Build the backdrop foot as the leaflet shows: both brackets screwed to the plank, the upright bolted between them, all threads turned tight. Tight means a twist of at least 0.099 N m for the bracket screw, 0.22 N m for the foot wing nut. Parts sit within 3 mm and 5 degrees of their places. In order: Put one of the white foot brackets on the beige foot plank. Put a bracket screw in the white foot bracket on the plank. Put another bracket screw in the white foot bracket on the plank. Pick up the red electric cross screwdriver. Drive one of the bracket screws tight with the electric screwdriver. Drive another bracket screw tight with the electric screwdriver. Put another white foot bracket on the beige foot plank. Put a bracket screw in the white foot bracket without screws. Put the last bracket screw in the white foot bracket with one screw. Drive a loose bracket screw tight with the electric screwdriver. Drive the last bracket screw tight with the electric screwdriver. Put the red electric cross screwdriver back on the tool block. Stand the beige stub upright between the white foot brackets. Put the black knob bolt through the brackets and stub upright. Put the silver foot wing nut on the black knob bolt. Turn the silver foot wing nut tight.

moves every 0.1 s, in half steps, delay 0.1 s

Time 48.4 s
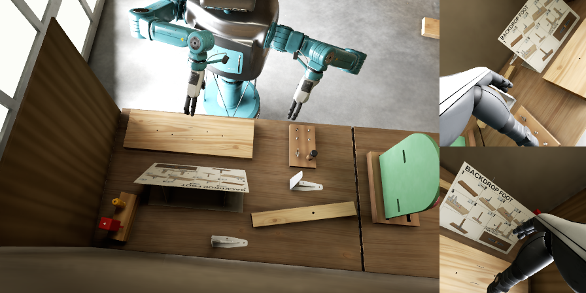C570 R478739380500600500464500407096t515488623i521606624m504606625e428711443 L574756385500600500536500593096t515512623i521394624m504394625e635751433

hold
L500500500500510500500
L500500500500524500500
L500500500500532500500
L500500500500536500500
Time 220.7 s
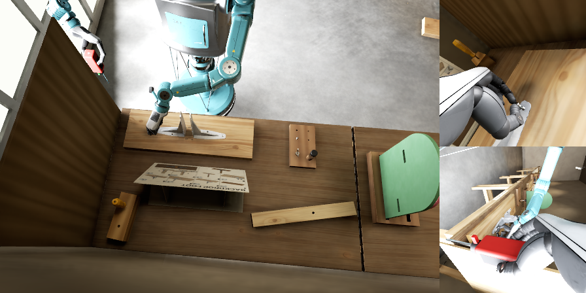C570 R366759436496572431600499492036t516519624i521570625m504571625e333730538 L427811379500600497549503587000t518464606i519446608m507456565e510752421

hold
L500502500
L500504500
L500506500
hold
Rt501533490 L500504500
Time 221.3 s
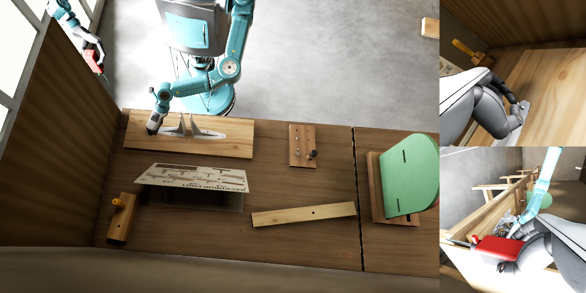C570 R366759436496572431600499492036t516519624i521570625m504571625e333730538 L427812379500600497549503587000t518464606i519446608m507456565e510753421

L500504500
Lt501496498i500502499m500500501
Lt501495498i500503499m500499500
Lt501494497m500500499
Li500504498m500500498
hold
Lt500498499i500501499m500499500
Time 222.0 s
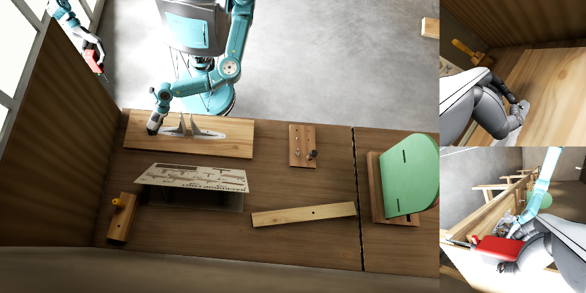C570 R366759436496572431600499492036t516519624i521570625m504571625e333730538 L427812379499600497549503587000t517465606i519446608m507455565e510753421

L500502500t500501500i500499500m500500501
hold
Lt500503500i500498500m500500501
Lt500504501i499497500
Lt500505500i499496500
Lt500502500i499494500m500501503
Lt500499500m500501505
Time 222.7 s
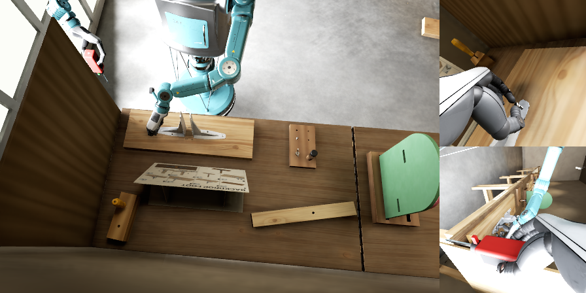C570 R366759436496572431600499492036t516519624i521570625m504571625e333730538 L427812379500600497549503587004t517468606i518443608m507455565e510753421

Lm500501506
Lm500500506
Lm500501503
L500496500m500500502
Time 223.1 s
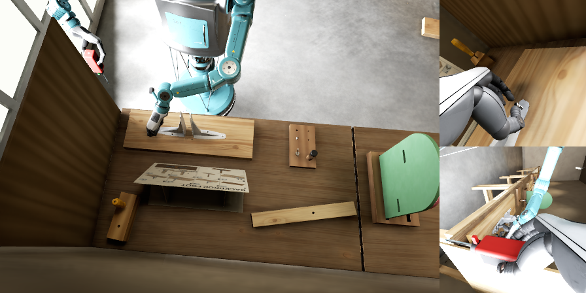C570 R366759436496572431600499492036t516519624i521570625m504571625e333730538 L427812379500600497549503587005t517468606i518438608m507457572e510753421

L500484500m500500501
L503468503
L516458515503500497500
L534460531507500493500e532470487
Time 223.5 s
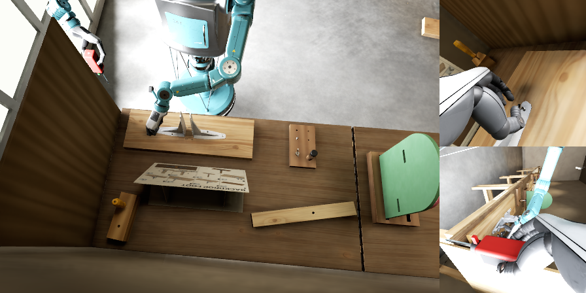C570 R366759436496572431600498492036t516519624i521570625m504571625e333730538 L427809379499600497549503587005t517467606i518438608m507457574e510751420

L554484551513498487500e542478488
L568512565515498484500e548494494
L575526572517498483500
L581530572517498483500
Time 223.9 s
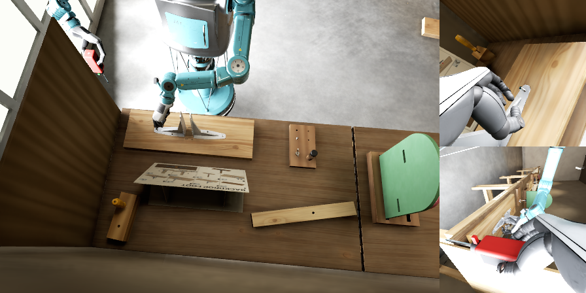C570 R366759436496572431600498492036t516519624i521570625m504571625e333730538 L438805389507600504548493587005t517467606i518438608m507457574e519748418

L585528565514500486500
L591524556510500487500
Rt500533490 L601518543506502491500e586498512
L609512529500504497500e603492521
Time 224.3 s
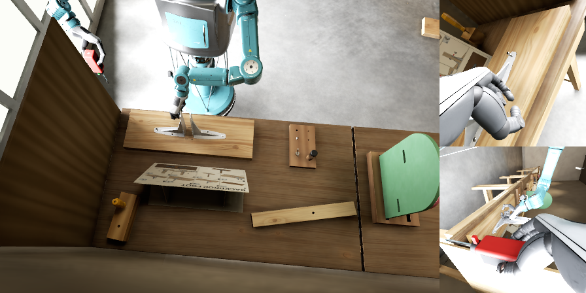C570 R366759436496572431600498492036t516519624i521570625m504571625e333730538 L456810403517598513546481587005t517467606i518438608m507457574e533749419

L612506512493506504500e618490535
L613500500489506509500e626488549
L612494487483506511500e628484564
L612490478480508514500
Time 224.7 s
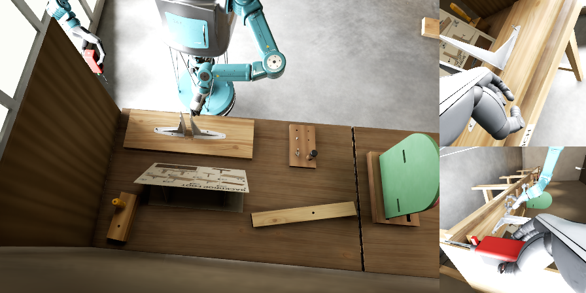C570 R366759436496572431600498492036t514519624i521570625m504571625e333730538 L480811406515599507550486586005t517467606i518438608m507457574e557747426

L612488475480508514500
L612488475480508514500
L610490474479510516500
L610488474479510516500
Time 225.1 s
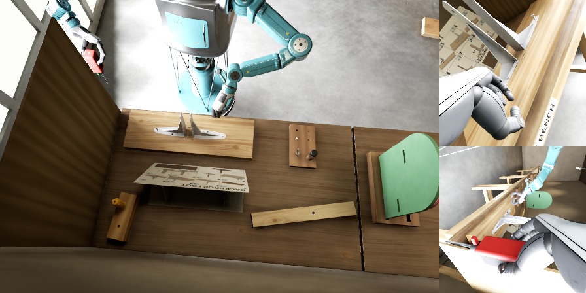C570 R366759436496572431600498493036t514519624i521570625m504571625e333730538 L503809401504600492555505583005t517467606i518438608m507457574e583743446

L610490474479508516500
L607490474480508517500
Rt503533490m501489497 L600492476483508514500
L592494478485506513500
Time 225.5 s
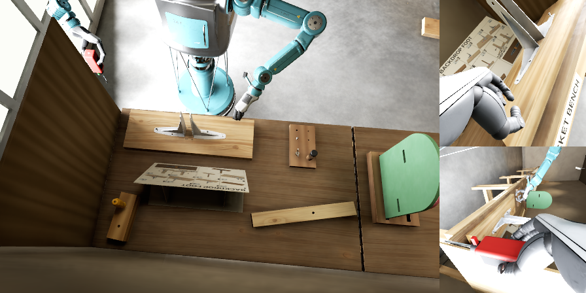C570 R366759436496572431600498492036t514519624i521570625m504571625e333730538 L526807395491597476559524577005t517467606i518438608m507457574e595736467

L575494481489504511500
L551496486
L530498490499500501500
Re501500501 L524498490e496478490
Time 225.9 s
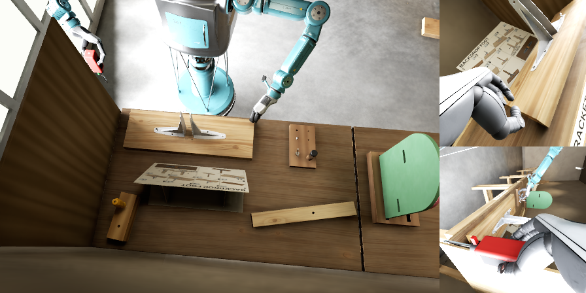C570 R366759436496572431600499492036t514519624i521570625m505571625e333730538 L543805390484593468559535573005t517467606i518438608m507457574e597730473

L523498491e494476489
L523502494e496482490
L524500493499500501500e497488494
L521500493500500503500e497488494
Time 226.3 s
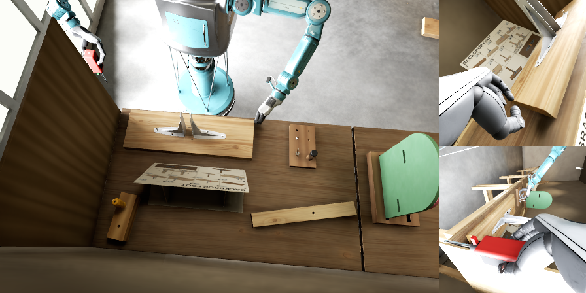C570 R366759436496572431600499492036t514519624i521570625m505571625e333730538 L547805388484593468559535572005t517467606i518438608m507457574e596726472

L521498493
L527502493
L555502481504496499500
Rt504533490m500489496 L582504471508494497500
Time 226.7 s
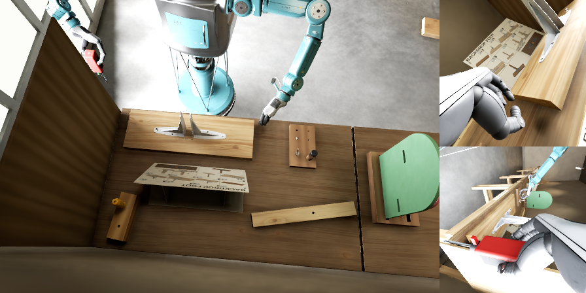C570 R366759436496572431600499492036t514519624i521570625m505571625e333730538 L552805387483593468559536572005t517467606i518438608m507457574e595724470

L592508467517492494500
L590510466521492490500
L588512463525490489500
L590512460527486487500
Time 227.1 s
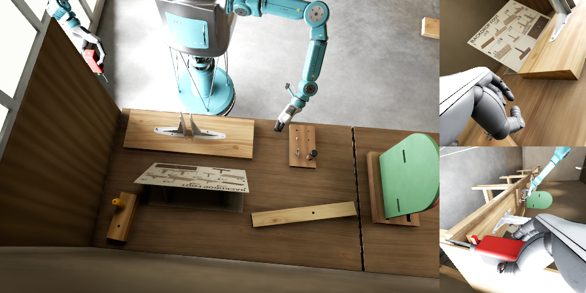C570 R366759436496572431600499492036t515519624i521570625m504571625e333730538 L573807379489597480556523579005t517467606i518438608m507457574e590720459

L586514461528486486500e459504428
L573512469524488487500e460514435
L552510479517492491500
L525506489507496496500
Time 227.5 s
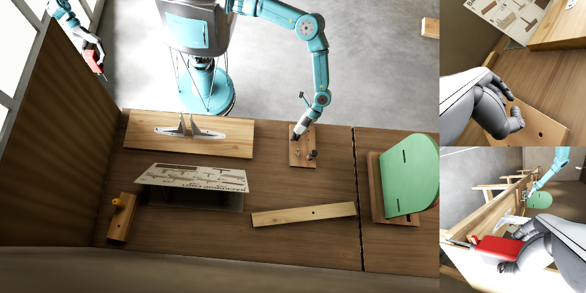C570 R366759436496572431600499492036t516519624i521570625m504571625e333730538 L589809373498600497551504586005t517467606i518438608m507457574e584721448

hold
hold
hold
hold
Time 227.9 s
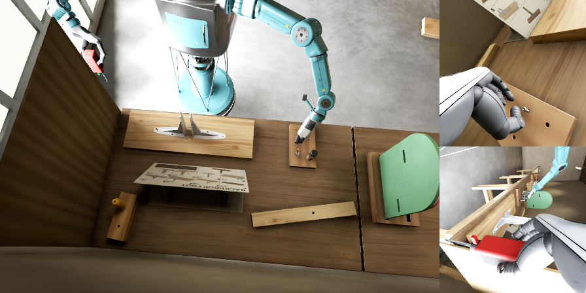C570 R366759436496572431600499492036t516519624i521570625m504571625e333730538 L592810372500600500549500587005t517467606i518438608m507457574e581722444

hold
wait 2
L501518499
L501536499
L500536500
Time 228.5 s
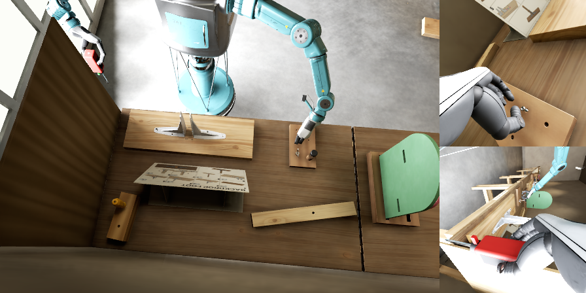C570 R366759436496572431600498492036t516519624i521570625m504571625e333730538 L592812372500600500549500587005t517467606i518438608m507457574e581723444

L500526500
L500514500
hold
hold
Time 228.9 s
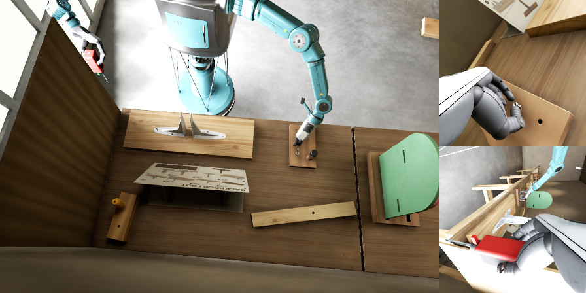C570 R366759436496572431600499492036t516519624i521570625m504571625e333730538 L592817372500600500549500587005t517467606i518438608m507457574e581728443

hold
Lt500495500i500505500
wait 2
Li501505500
Li500505500
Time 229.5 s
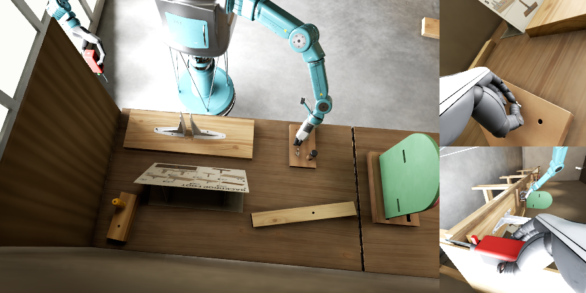C570 R366759436496572431600499492036t516519624i521570625m504571625e333730538 L592817372500600500549500587000t517463607i518442608m507457574e581728443

Lt500503499i500501499
Lt501500498i501502498m500500499
Lt501499498m500500497
Lt501497499i501503499
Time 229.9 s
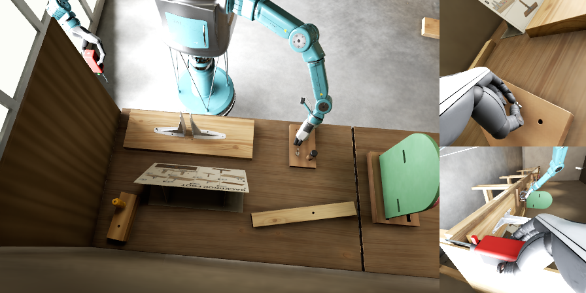C570 R366759436496572431600498492036t516519624i521570625m504571625e333730538 L592817372500600500549500587000t517465606i519445607m507457574e581728443

Lm500500497
Lt500497499i500503499m500500497
Lt500496498i500504498m500500497
Lt500495498i500505498m500500497
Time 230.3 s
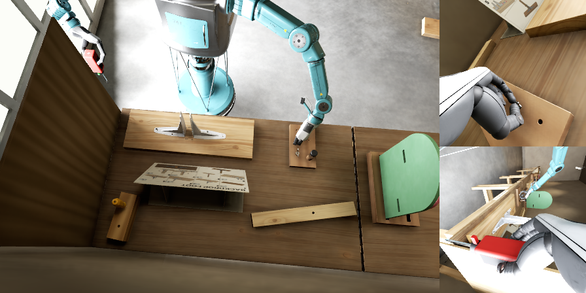C570 R366759436496572431600498492036t516519624i521570625m504571625e333730538 L592817372500600500549500587000t518464606i519446607m507457569e581728443

L500488500m500500497
L500466500501500499500t501494497i501506497m500500497
L493446499499498501500m500500497
L482436496492492506500t501493497m500499498
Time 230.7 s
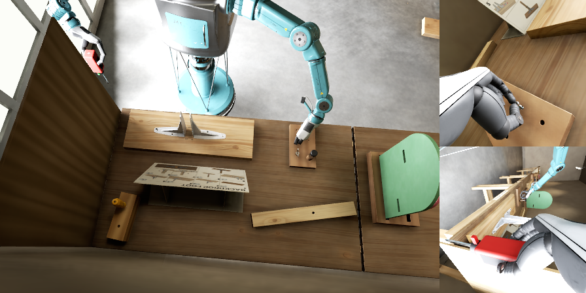C570 R366759436496572431600499492036t516519624i521570625m504571625e333730538 L592814372500600500549500587000t517464606i519446608m507457566e581725443

L469436492484488510500
L458440486479484513500
L449444483475480517500m500499499
L446444483473480519500
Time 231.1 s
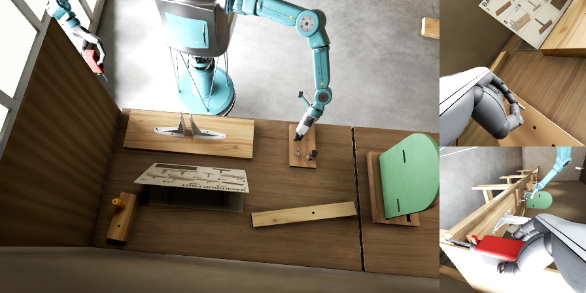C570 R366759436496572431600498492036t516519624i521570625m504571625e333730538 L586800369495599489541512590000t518463606i519446608m507456564e585715451

L445444485472480517500
L443444483473480516500
L436444482475480517500
L428446479476480518500
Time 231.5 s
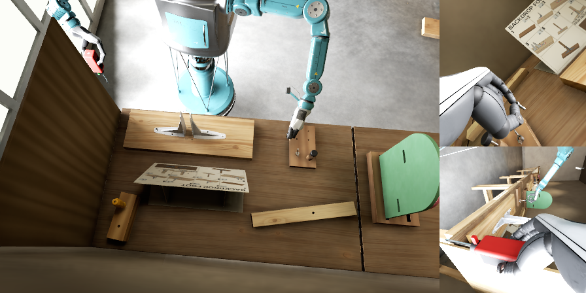C570 R366759436496572431600498492036t516519624i521570625m504571625e333730538 L573788365486594468524534591000t518463606i519446608m507455563e591716463

L416450476477482517500
L407454475482482516500
L402462474489484514500
L402474474496486510500e480636469
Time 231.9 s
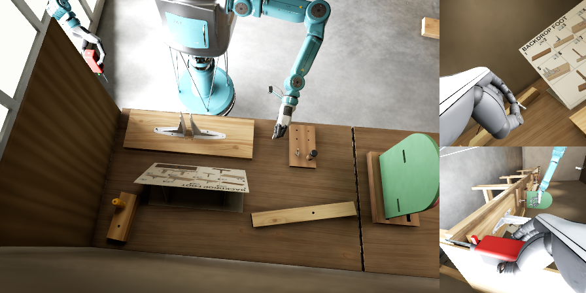C570 R366759436496572431600499492036t516519624i521570625m504571625e333730538 L555777360480585452506550586000t518463606i519446608m507455563e595728467

L401486475504490507500e457634449
L394492476510496504500i501504498e439608431
L392500478516498504500e428580423
L392504478517498503500
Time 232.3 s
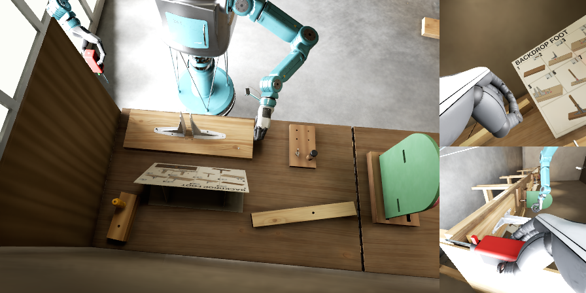C570 R366759436496572431600499492036t516519624i521570625m504571625e333730538 L530773354478586453497547588000t518460605i520449606m507455563e583758453

L394504476517498503500i500504499
L394506476517498503500t500496498
L392504478517498503500
L394504479517500503500t500499500i500501500m500499498
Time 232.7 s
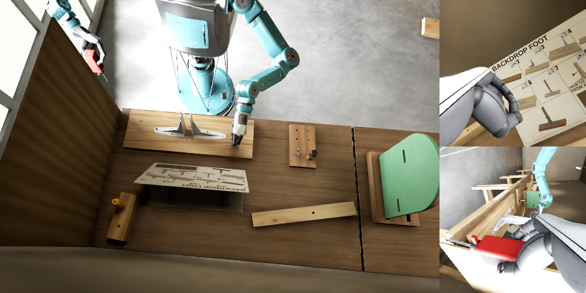C570 R366759436496572431600499492036t516519624i521570625m504571625e333730538 L510775350477590464495536593000t518460605i519450606m507455563e568765440

L395504478517500503500m500500501
L424504483513498501500i500500501m500501503
L466502494t500499500i500501500m500502504
Lm500501504
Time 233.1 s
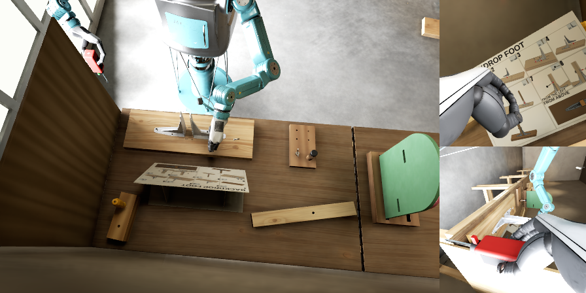C570 R366759436496572431600499492036t516519624i521570625m504571625e333730538 L489776346476594475494524597000t518461606i519449607m507455564e548765429

hold
L507508504501498499500i500501499
L521522515507496496500t500503501i500496500m499500502
L540540528510496493500t500507501i499490500m499500505
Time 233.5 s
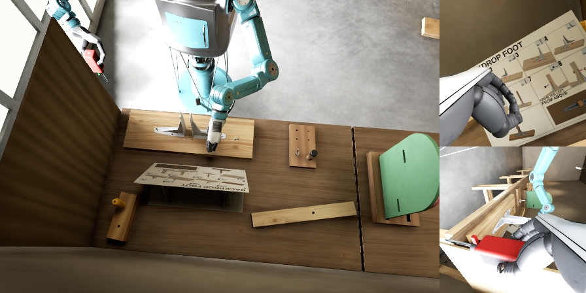C570 R366759436496572431600498492036t516519624i521570625m504571625e333730538 L489776347477594475493524597000t518461606i519449608m507456567e548766429

L554552537513494490500t500509500i499488500m500500505
L561560541514492489500t500507500m500500505
L561560541514492489500i499495500m500500502
L561560541515492487500m500500502
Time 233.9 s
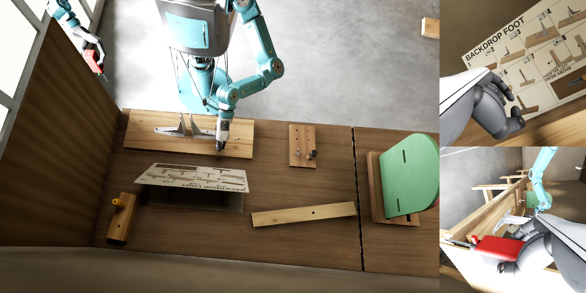C570 R366759436496572431600498492036t516519624i521570625m504571625e333730538 L500787354484597482490516598007t518469606i518438607m506456572e556769434

L562560542515492487500
L561562544515490487500
L558560541514492489500
L552552535513494490500
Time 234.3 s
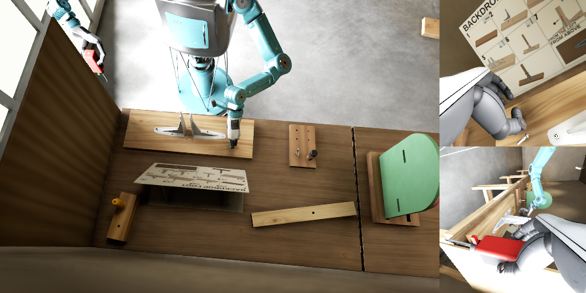C570 R366759436496572431600498492036t516519624i521570625m504571625e333730538 L513800364494600492484507599009t518470606i518436608m506456574e564770441

L540538525510494493500
L523524517507496496500
Le507494501
L501502501
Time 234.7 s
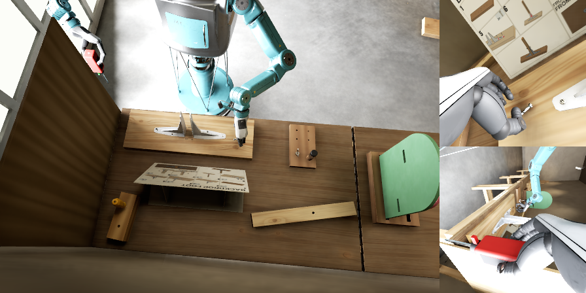C570 R366759436496572431600498492036t516519624i521570625m504571625e333730538 L522809370499600500480500598009t518470606i518436608m506456574e569770446

hold
hold
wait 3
L500498500
hold
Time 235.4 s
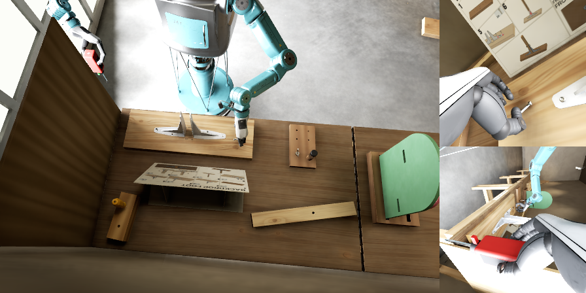C570 R366759436496572431600499492036t516519624i521570625m504571625e333730538 L522809370500600500480500598009t518470606i518436608m506456574e570770446

hold
hold
L499516501500496500500
L497528500500494500500
L497532500500494500500
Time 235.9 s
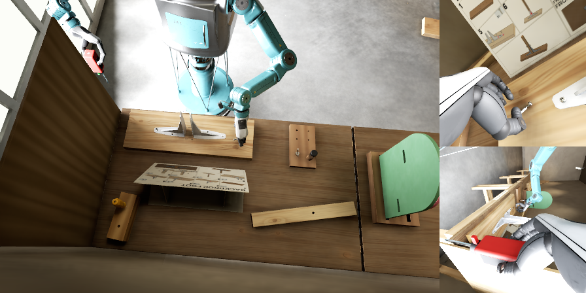C570 R366759436496572431600499492036t516519624i521570625m504571625e333730538 L522810370500600500479500598009t518470606i518436608m506456574e569771446

L499526501500496497500
L499522501
L500516500
hold
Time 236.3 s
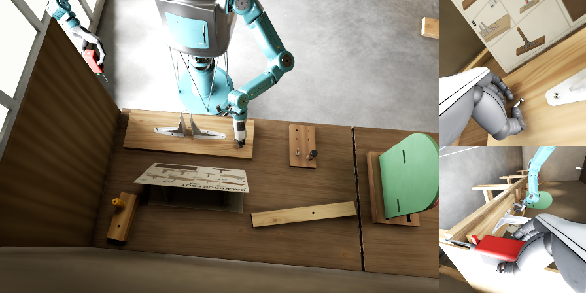C570 R366759436496572431600499492036t516519624i521570625m504571625e333730538 L522816370501600500477500597009t518470606i518436608m506456574e567773446

hold
hold
Lt500495500i500504501
hold
Li501504500
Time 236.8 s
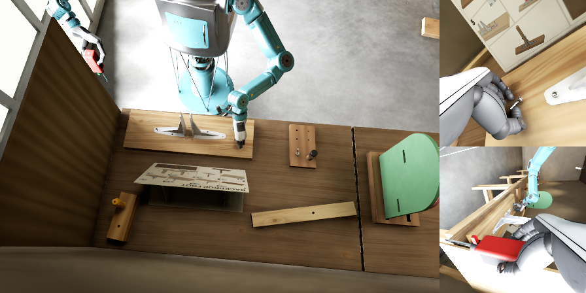C570 R366759436496572431600498492036t516519624i521570625m504571625e333730538 L522816370501600500476500597007t518468606i518437608m506456574e567773446

Li501505500
Lt500499500i501505500
Lt500499500
Lt500498500i500504500
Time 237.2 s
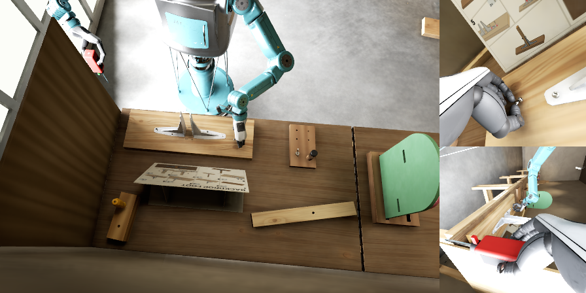C570 R366759436496572431600498492036t516519624i521570625m504571625e333730538 L522816370501600500476500597000t518465606i519443607m506456574e567773446

Lt500497500i500504501
Lt500497500i500504501
Lt500497500i500504500
L501504501501500501500t500496500
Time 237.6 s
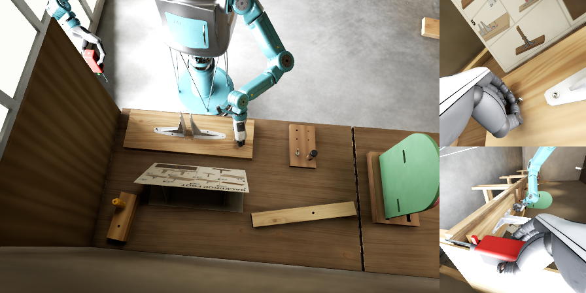C570 R366759436496572431600498492036t516519624i521570625m504571625e333730538 L522816370501600500476501597000t518462607i519447608m506456574e567773446

Lt500500499i500501499
Lt500498498i500503498m500500498
Li501503498m500500497
Li501504498m500500497
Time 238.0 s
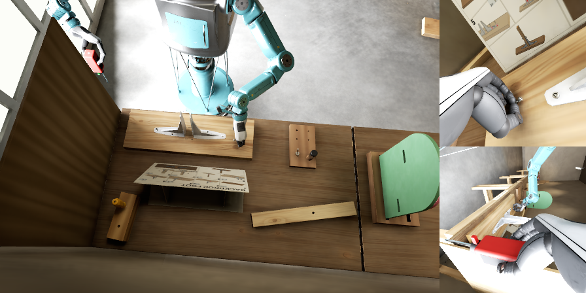C570 R366759436496572431600498492036t516519624i521570625m504571625e333730538 L522816370500600500476500597000t518462606i519447607m507456573e567773446

Lm500500497
Li500503499m500500497
Lt500497499m500500497
Lm500500497
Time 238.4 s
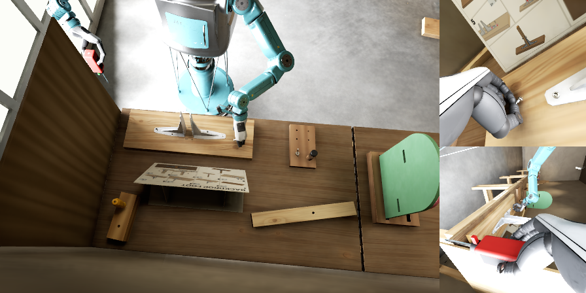C570 R366759436496572431600498492036t516519624i521570625m504571625e333730538 L522816370500600500476500597000t518462606i519448607m507456570e568773446

L501500501
L501492501m500500497
L500488500500508500500
L501490499500522500500
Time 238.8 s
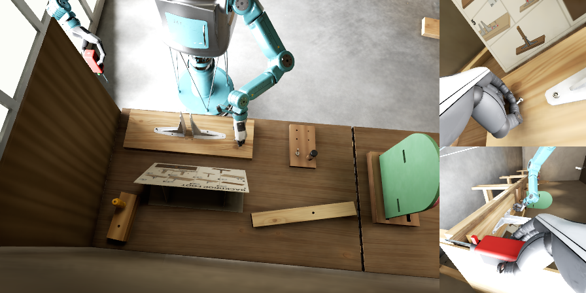C570 R366759436496572431600499492036t516519624i521570625m504571625e333730538 L522815370500600500477500597000t517461606i519448608m507456566e568773446

L504496499500534500500
L504500499500538500500
L504500499500538500500
L503500500500536500500
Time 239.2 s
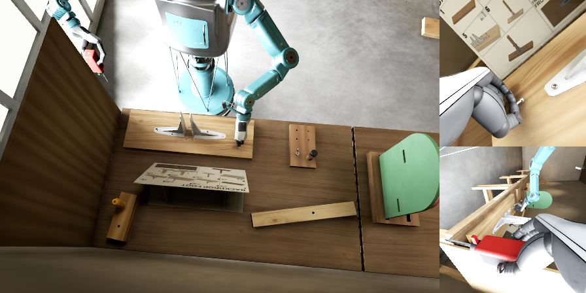C570 R366759436496572431600498492036t516519624i521570625m504571625e333730538 L522815370501600500501500600000t517461606i519448608m507456565e572770448

L503500500500536500500
L503500500499538501500
L504498499499538501500
L504500499501538501500t501497499i501504498m500499499
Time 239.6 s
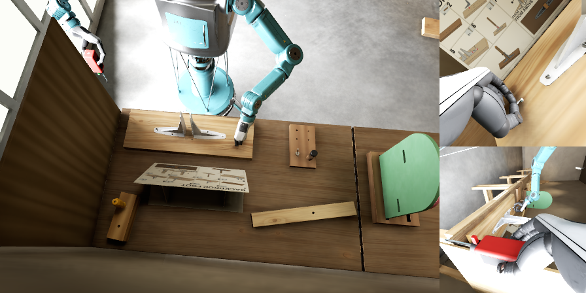C570 R366759436496572431600498492036t516519624i521570625m504571625e333730538 L523815369500600499529500596000t517461606i519448608m507456565e576767449

L503500497501538501500
L501500499500536500500
L503500500500536500500
L503500500500538500500
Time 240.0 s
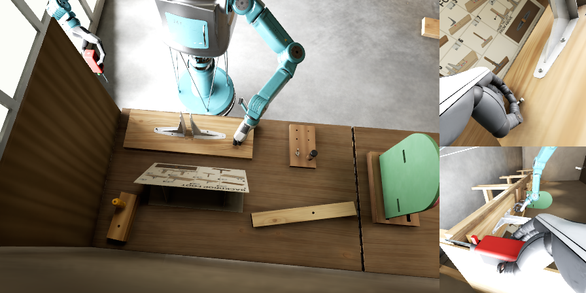C570 R366759436496572431600499492036t516519624i521570625m504571625e333730538 L523815369500600500554500584000t518461606i519448608m507455565e577764449

L504500499500538500500
L503500500500538500500
L503500500500538500500
L504500499500538500500
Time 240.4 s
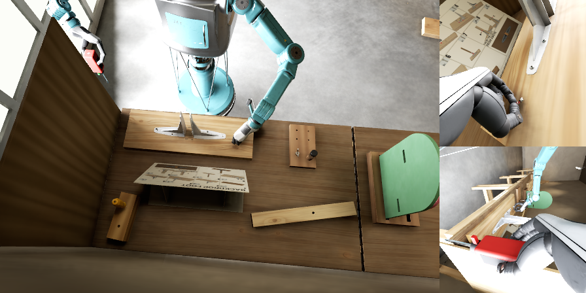C570 R366759436496572431600499492036t516519624i521570625m504571625e333730538 L524815369500600500575500566000t518461606i519448608m507455565e576763447

L504500499500538500500
L501500499500536500500
L503500500500536500500
L504500499500538500500
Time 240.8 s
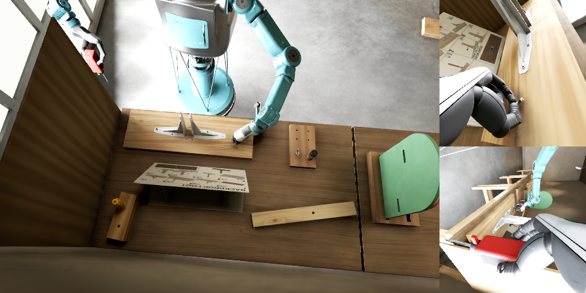C570 R366759436496572431600499492036t516519624i521570625m504571625e333730538 L525815369499600500592501539000t518461606i519448608m507455565e571764442

L503500497500538500500
L501500499501538499500
L503502500500534497500
L503504500499530499500
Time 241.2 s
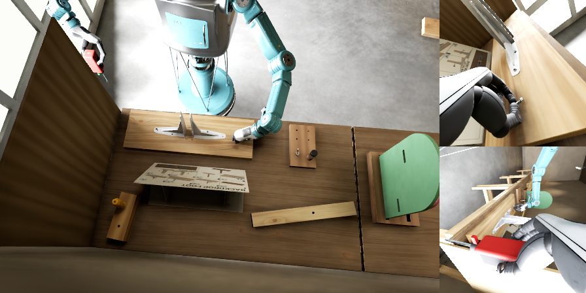C570 R366759436496572431600499492036t516519624i521570625m504571625e333730538 L525815368499600500599500515000t518461606i519448608m507455565e566764438

L503508500500522500500
L501510499
L500510500
hold
